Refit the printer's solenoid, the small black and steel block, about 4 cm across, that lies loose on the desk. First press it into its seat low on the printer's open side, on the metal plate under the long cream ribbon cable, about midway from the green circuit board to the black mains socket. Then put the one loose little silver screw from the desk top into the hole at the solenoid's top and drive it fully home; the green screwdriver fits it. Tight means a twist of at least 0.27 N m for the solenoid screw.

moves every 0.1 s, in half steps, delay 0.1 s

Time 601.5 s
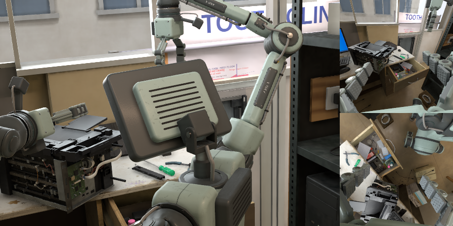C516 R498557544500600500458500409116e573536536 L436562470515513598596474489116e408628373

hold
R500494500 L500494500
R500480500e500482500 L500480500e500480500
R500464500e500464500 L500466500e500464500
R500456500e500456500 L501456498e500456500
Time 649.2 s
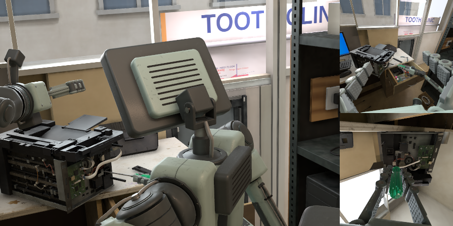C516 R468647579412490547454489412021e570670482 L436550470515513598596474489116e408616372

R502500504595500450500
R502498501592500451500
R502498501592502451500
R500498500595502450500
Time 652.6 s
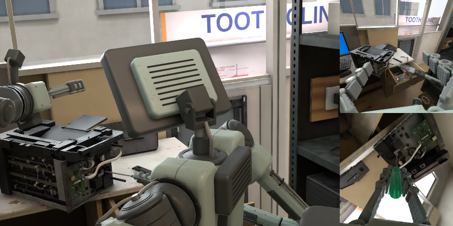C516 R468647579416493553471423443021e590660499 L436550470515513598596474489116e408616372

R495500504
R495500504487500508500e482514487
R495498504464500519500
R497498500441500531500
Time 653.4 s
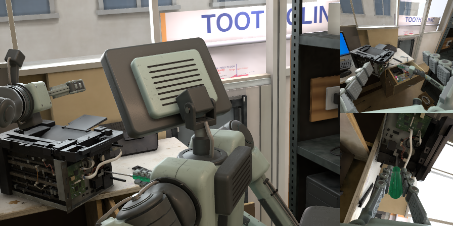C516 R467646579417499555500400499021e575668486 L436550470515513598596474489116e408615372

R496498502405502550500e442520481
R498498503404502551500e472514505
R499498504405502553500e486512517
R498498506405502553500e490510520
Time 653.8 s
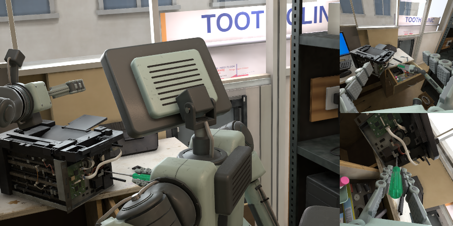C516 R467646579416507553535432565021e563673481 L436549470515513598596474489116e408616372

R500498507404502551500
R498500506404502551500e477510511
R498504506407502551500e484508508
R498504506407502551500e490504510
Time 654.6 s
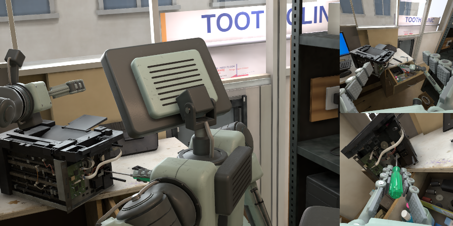C516 R467646580408506540529579554021e559676486 L436549470515513598596474489116e408616372

R495504504405500550500e500500497
R496504502403500549500e511496498
R494504501403500549500e511496495
R494504501405500550500e516494494
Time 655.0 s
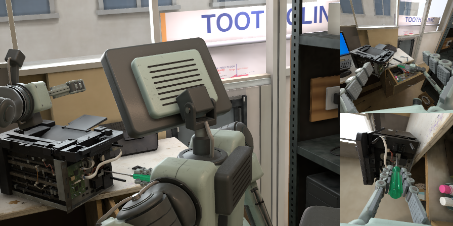C516 R467646580407500537497600495021e560675485 L436549470515513598596474489116e408616372

R494504501404500551500e511494491
R494502501404500551500e516492494
R494502501405500550500e512494494
R494502501405498550500e518492498
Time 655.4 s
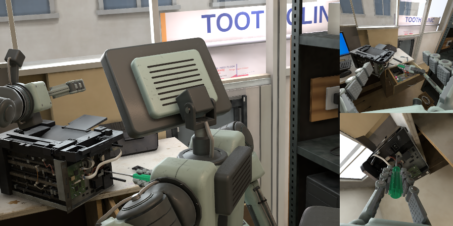C516 R467647580410491542461555426021e563673482 L436549470515513598596474489116e408616372

R494500501404498551500
R493500500412500547500e516494499
R493500500425500539500
R494500501442498532500e494500495
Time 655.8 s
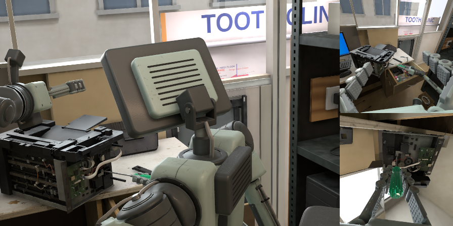C516 R467647580413490548454486412021e566672480 L436549470515513598596474489116e408616372

R495500504459498522500e499500502
R494500501476500512500
R494500501491500506500e503502507
hold
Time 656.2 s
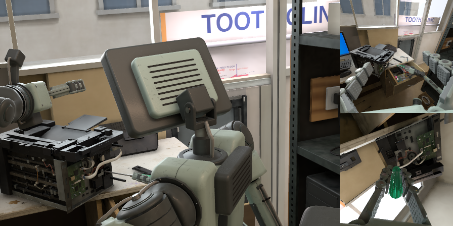C516 R467647579415491552461444427021e565671479 L436549470515513598596474489116e408616372

hold
hold
hold
hold
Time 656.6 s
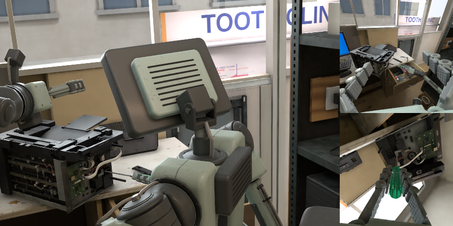C516 R467647579415491552462443427021e566671479 L436549470515513598596474489116e408615372

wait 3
R500500500
R505500496504500498500
R507500497522500486500
R504500501545500476500
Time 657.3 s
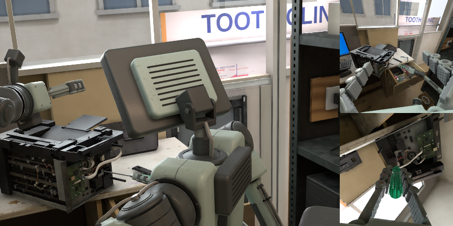C516 R467647579415491552462443427021e567671479 L436550470515513598596474489116e408616372

R502502504568500463500
R500500503586500453500e517496524
R502500501592500451500
R502500501595500450500
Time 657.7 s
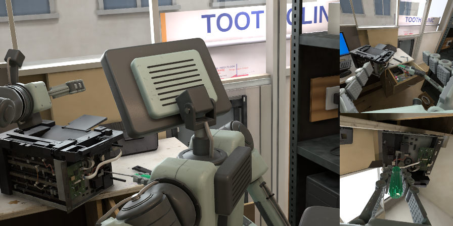C516 R468647579412490547454497411021e572670484 L436549470515513598596474489116e408616372

R502500501595500450500
R500498503593500449500
R500498503593500449500
R502496501595500450500
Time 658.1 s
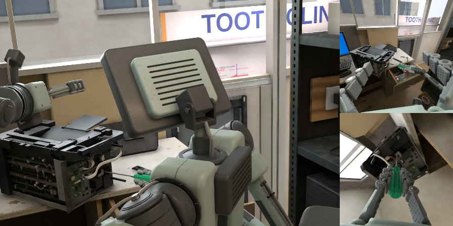C516 R468647580408493540468571437021e575669489 L436550470515513598596474489116e408616372

R502496501595500450500
R500498500595500450500
R500498500594500452500
R500496497592500451500
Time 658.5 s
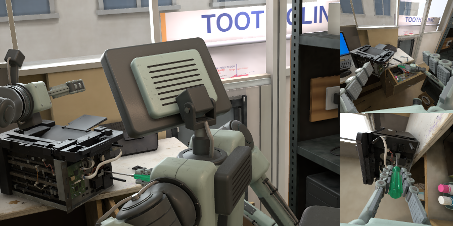C516 R468646580407500538498600495021e580667496 L436550470515513598596474489116e408616372

R500496497593500449500
R498498499595500450500e530480524
R498500499594500452500
R500498497592500451500e521484515
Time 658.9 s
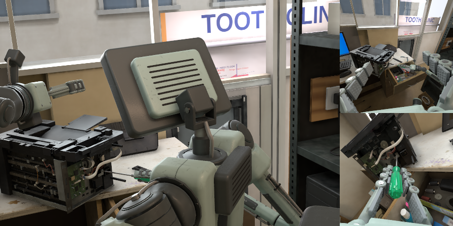C516 R468646580409508541537564568021e586663501 L436550470515513598596474489116e408616372

R500498497592500451500
R500498497592500451500
R500502497593500449500e493504485
R500502497593500449500e479516468
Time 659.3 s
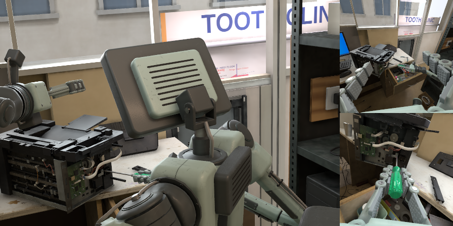C516 R468646579413510549547487587021e590660503 L436550470515513598596474489116e408615372

R498500499592498451500e476518465
R498502499592498451500e481512469
R498502499595500450500e489506475
R498502499595500450500e496500485
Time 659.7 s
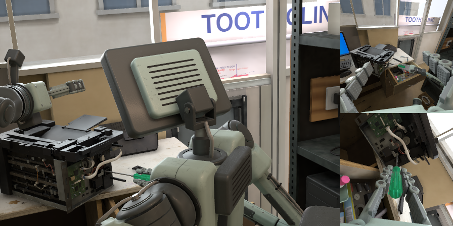C516 R468646579416505554527418551021e585663496 L436549470515513598596474489116e408615372

R500504500593500449500e505496496
R502504501592500451500e513492507
R500502500582500455500
R500502500568500463500e516488516
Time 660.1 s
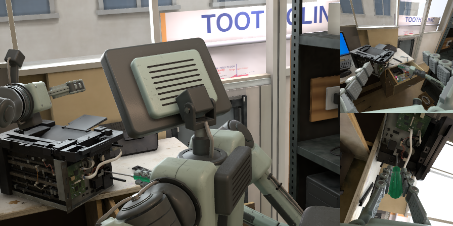C516 R468647579417497555491402481021e586663494 L436550470515513598596474489116e408616372

R500500500551500473500
R502500501533500482500
R500500500517500490500
R500500500
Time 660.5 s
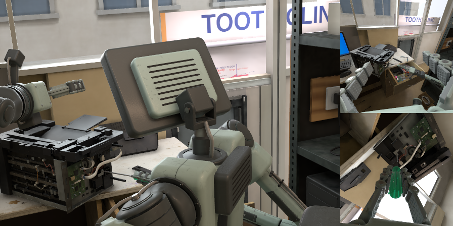C516 R468647579416493553472420447021e589660498 L436549470515513598596474489116e408616372

hold
hold
R499500502
R496500502
R496500502
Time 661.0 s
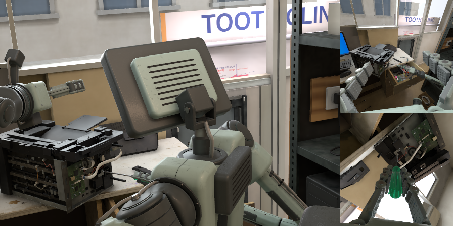C516 R467647579416493553470423443021e589660498 L436550470515513598596474489116e408616372

R496498502496500502500
R495498504479500512500
R495498504455502524500
R495498504432502537500
